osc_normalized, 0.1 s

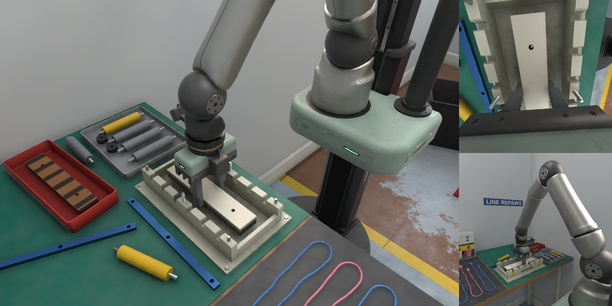R 491 5 32, 0 -1 -100, -100 -2 0, 44. Base. Camera 786 392 539, -52 -57 -64, -73 68 -1

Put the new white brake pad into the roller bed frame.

[0.002, -0.002, -0.011, 0.000, 0.000, 0.000, 0.39, 0.000, 0.000, 0.000]
